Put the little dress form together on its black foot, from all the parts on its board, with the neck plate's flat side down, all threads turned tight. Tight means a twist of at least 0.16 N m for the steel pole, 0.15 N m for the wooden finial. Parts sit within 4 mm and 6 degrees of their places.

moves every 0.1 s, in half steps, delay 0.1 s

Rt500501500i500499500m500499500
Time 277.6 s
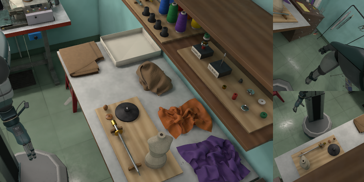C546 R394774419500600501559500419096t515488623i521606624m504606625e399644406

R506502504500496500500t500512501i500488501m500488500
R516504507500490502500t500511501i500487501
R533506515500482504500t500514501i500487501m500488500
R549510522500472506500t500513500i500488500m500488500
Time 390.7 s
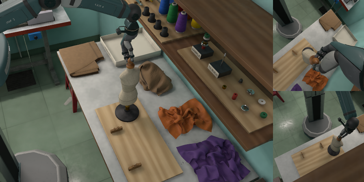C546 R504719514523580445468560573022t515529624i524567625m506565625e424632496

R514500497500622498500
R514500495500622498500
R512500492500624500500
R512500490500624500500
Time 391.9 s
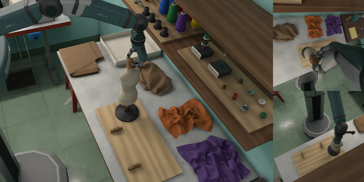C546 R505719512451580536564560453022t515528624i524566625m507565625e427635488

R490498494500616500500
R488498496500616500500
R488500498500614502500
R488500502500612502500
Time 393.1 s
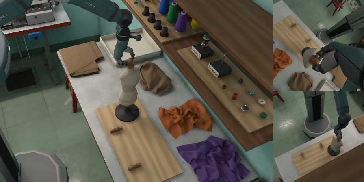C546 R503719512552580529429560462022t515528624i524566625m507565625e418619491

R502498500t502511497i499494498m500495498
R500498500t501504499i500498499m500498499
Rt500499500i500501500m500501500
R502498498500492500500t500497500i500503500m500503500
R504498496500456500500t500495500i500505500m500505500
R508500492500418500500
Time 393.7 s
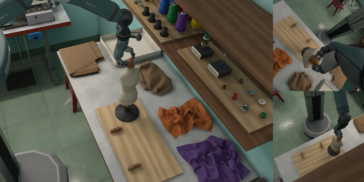C546 R503718513551580531431560458027t515526624i524569625m507568625e418620491

R510500490500396500500
R510500492500390500500t500498500i499500500
R510500496500388500500m500501500
R512500500500388500500
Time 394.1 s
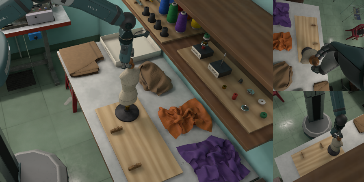C546 R504718512517580557476560423034t515523624i524572625m507571625e420621488

R512500502500388500500
R514500501502386500500t500499500i501500500
R512500504502384500500
R510500508502382500500
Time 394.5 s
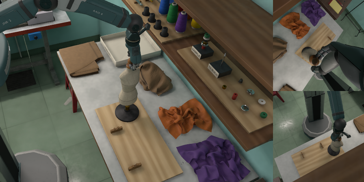C546 R505718512470580552538561430035t515522624i524572625m507572625e424627487

R508500512502380498500
R507500514502380498500
R503500514500378500500
R501500514500378500500
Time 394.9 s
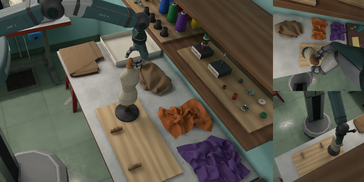C546 R505718513441580513578560483035t515522624i524572625m507572625e428637488

R497500514500376500500
R494500512500376500500
R490500510500376500500
R490500508500376500500
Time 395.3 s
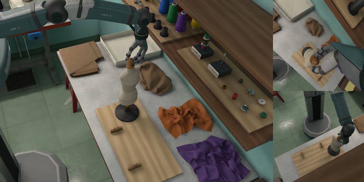C546 R505718513452580463563561549035t515521624i524572625m507572625e430645492

R488498506500376500500
R486500505500376502500
R486498503500378500500
R486500499500380500500
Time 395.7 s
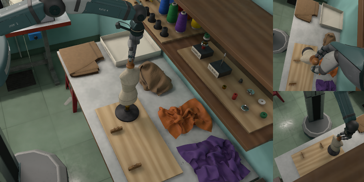C546 R504718514498580440502560580035t515521624i524572625m507572625e427640496

R486500495500380500500
R488500492500382502500
R492498490500384502500
R494498490500384500500
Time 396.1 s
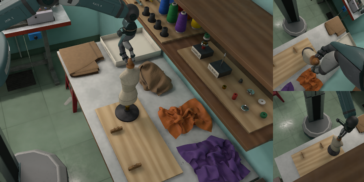C546 R504718514543580458442560555035t515521624i524572625m507572625e422629496

R494500488500386500500
R496500488500394500500
R500500492500432500500
R502500496500472500500
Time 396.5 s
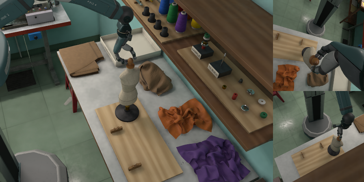C546 R503718513560580500420560500035t515521624i524572625m507572625e419622493

hold
hold
hold
Rt500504500i500496500m500495500
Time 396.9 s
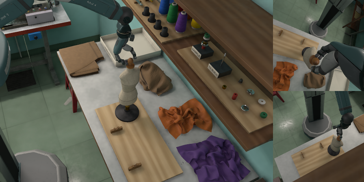C546 R503718513560580503420560495035t515521624i524572625m507572625e418621493

R500502500
Rt500504500m500495500
Rt500503500i500496500m499500500
Rt500503500i500496500m500501500
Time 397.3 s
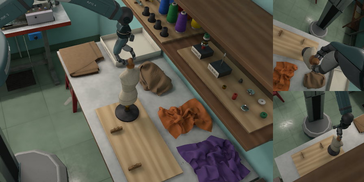C546 R503719513560580503420560495027t515526624i524568625m507568625e418621493

Rt500503500i500501500
Rt500503500
Rt500503499i499497499m500497499
Rt501508498i499493499m500494498
R500500500500508500500t500506499m500495499
R500500504500544500500t500505499i499495499m500497499
R502500510500584500500t501507498i499495499
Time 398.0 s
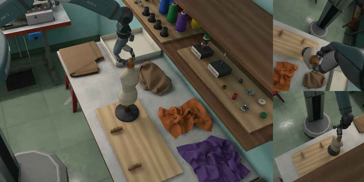C546 R503719513560580502420560497024t515528624i524567625m507567625e418621493

R507502514500608500500t502509498i499495499m499496499
R508500512500614500500
R510500510500616500500i499494499
R512502508500616500500t501510497i499493498m500495498
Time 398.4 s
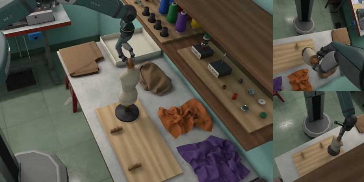C546 R504718514548580464436560548023t515529624i524567625m506567625e421627496

R514502505500620498500t501508498m500496499
R514502501500620498500t501510497m500495498
R514502497500622500500t502512497i498493498
R514500495500622500500t502513496
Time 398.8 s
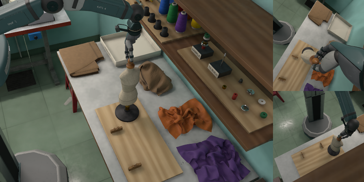C546 R504719514505580440493560579023t515528624i525566625m506567625e426637496

R514500491500624500500
R512500490500624498500i499492498
R510500488500624498500
R507500486500624500500
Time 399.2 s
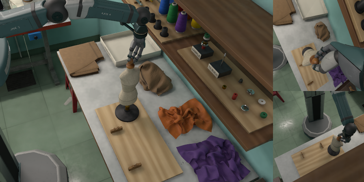C546 R505719514457579457556561557022t515529624i524566625m506567624e429645494

R503500486500624500500t502511497i498493498m500496499
R501500484500624500500t502509498
R497500484500622500500t501508498i498495499m500498500
R493500486500622500500
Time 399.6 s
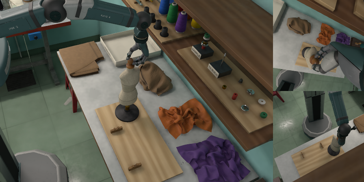C546 R505719513440580505579560493023t515528624i524566625m506566624e429640489

R492500488500620500500
R490500490500618500500
R488500492500618500500
R486500497500616502500
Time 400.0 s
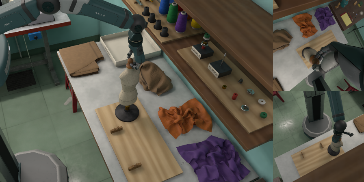C546 R505719512465580549547560435023t515528624i524566625m506567625e425629487

R486500499500614502500
R486500501500612502500
R488500504500610500500
R488500506500610500500
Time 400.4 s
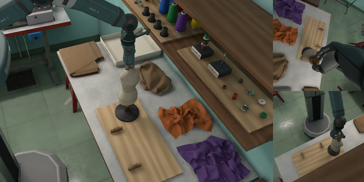C546 R504719512511580559485560421023t515528624i524566625m506567625e420622487

R490500508500610500500
R492500510500604502500
R496500508500568502500
R498502504500528500500
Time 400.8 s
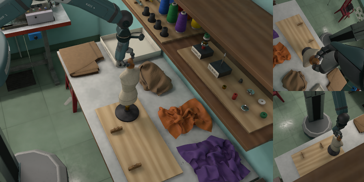C546 R503719512549580535435560454023t514528624i524566625m506567625e418619490

Rt501509498i499494498
Rt501511497i499493498m501496499
R502500500t501509498i499495499m500497499
R500498500t500503500i500498500m500499500
Rt500499500i500501500m500501500
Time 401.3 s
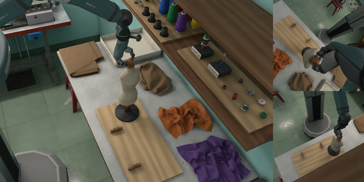C546 R503719512552580529430560462023t515528624i524566625m506566625e418620491

R500498502t500497500i500503500m500504500
R500498500500492500500t500495500i499505500m500505500
R502498496500456500500t500496500
R506500492500418500500m500501500
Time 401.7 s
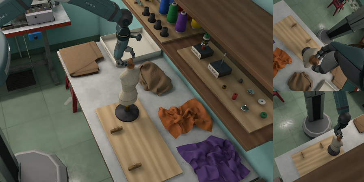C546 R503718513551580531432560458031t515524624i524571625m506571625e418619491

R510500490500396500500i500501500m500501500
R512500492500390500500t500499500
R512500496500388500500t501499500
R512500500500388500500
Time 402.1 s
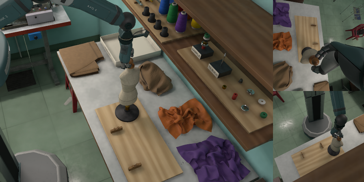C546 R504718512517580557476560423034t514523624i523572625m506572625e420621488

R512500502500386500500t500499500
R514500501500384500500t500499500
R512500504500384500500
R510500508500384500500
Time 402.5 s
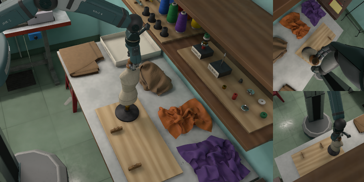C546 R505718512469580552539560430035t515522624i523572625m506572625e424627487

R508500512500382498500
R505502514500378500500
R503500514500378500500
R501500514500378500500
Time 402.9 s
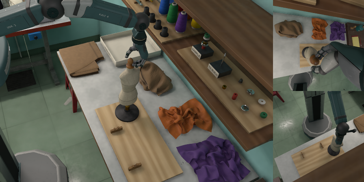C546 R505718513440579512578561483035t515522624i523572625m506572625e428637488

R498500512500376500500
R494500512500374500500
R492500510500376500500
R490498510500376500500
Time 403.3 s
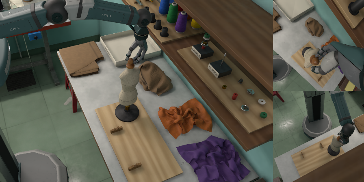C546 R505718513452580463562561549035t515522624i523572625m506572625e430645492

R486500507500376500500
R486500505500376500500
R486500503500378500500
R486498499500380500500
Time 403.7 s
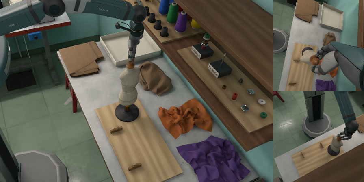C546 R504719514498580440502560580035t515522624i523572625m506572625e427639496

R486498495500380500500
R488498492500382500500
R492500490500384502500
R494500490500384502500
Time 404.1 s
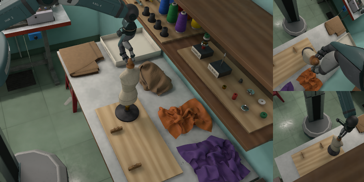C546 R503718514544580459442560555035t515522624i523572625m506572625e422628496

R496500488500386500500
R496500488500396500500
R498500492500432500500
hold
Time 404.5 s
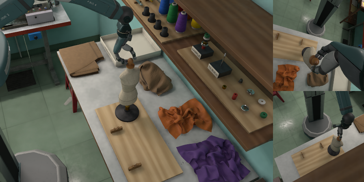C546 R503718513560580500420560500035t515522624i523572625m506572625e418621493

R502500500
hold
R500498500500500500500
hold
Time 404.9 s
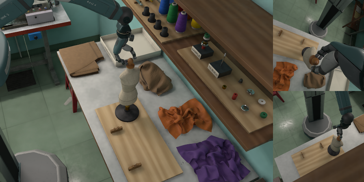C546 R503719513560580503420560496035t515522624i523572625m506572625e418621493

Rt500504500i500495500m501495500
R502502498
R502504498t500504500i500495500
Rt500503500i501500500m500495500
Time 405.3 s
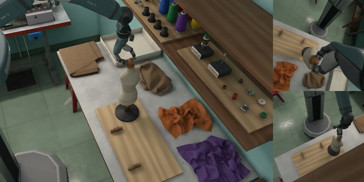C546 R503719513560580503420560495028t515525624i523569626m507568625e418621493

Rt500503500m500501500
Rt500503500i500501500m500501500
Rt500499500i500499500m500499500
Rt500502499i499496499m500495499
Rt500507498i499494498m499493498
Rt500506499i499496499m500496499
R502500500500506500500t501507499i500496500m500496499
R502498504500542500500t501508498i500496499m500495498
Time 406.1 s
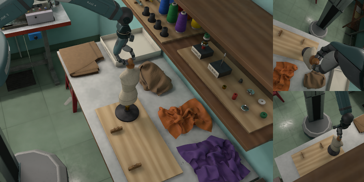C546 R503719513560580503420560495024t515527624i524567625m506566625e418621493

R502500510500584500500t501510498i499495499m500494498
R506500512500610500500t502511497i499494498m499493497
R508500512500616500500t502512497i499493499m499492498
R510500510500616500500t502513496i499493498
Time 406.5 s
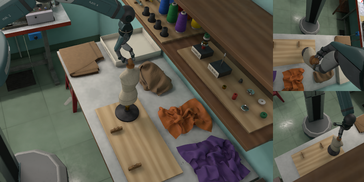C546 R503719513554580475427560533023t515529624i524567625m507567625e420625495

R512500508500618498500
R514502503500620498500
R514502501500620498500
R514500497500622500500
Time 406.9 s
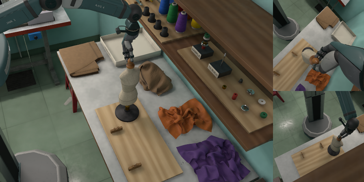C546 R504719514518580442476560576022t515529624i524567625m506566625e425634496

R514500495500622500500
R514500491500624500500
R512500490500624500500
R510500488500624500500t500510498i499494499m500495498
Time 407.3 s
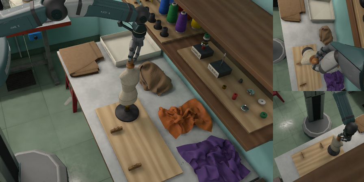C546 R505719514468580449542561568022t515529624i524566625m506566625e429644495

R505500486500624500500t500512497m500494498
R501500484500624500500t500508498i499495499m501496498
R499500484500624500500t501509498
R497500484500622500500t501511497m500495498
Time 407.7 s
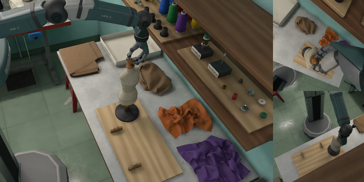C546 R506719513440580492579561510023t515528624i524566625m506566625e429643490

R493500486500620500500t501513496i499494498m500494498
R492500488500620500500t501509498i499496499m500496499
R490500490500620500500
R488500492500618500500
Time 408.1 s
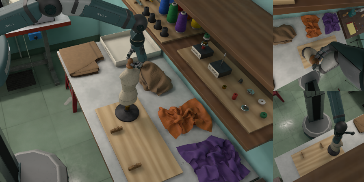C546 R505719512455580540559560447023t515528624i524566625m507566625e426632487

R486500497500616500500
R486500501500614500500
R488500502500612502500
R488500504500610502500
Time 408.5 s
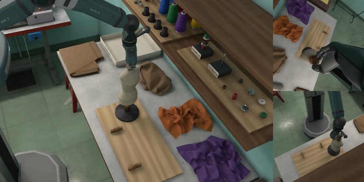C546 R504719512499580560501560420023t515528624i524566625m507566625e421623487

R490500506500612500500t501511497i499495499m500495498
R490500508500610500500t502513496i499494498m500494498
R494500510500602500500t502514496
R496500506500566500500i499493498m499493498
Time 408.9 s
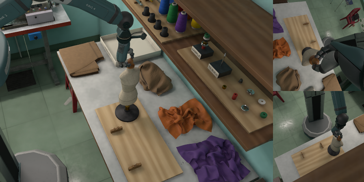C546 R503719512542580543445560443023t515528624i524566625m507566625e418619489

R500500502500528500500t502511497i499494499m499494498
Rt502513497i499493499m500493498
Rt501508498i499496499m500496499
Rt501507498
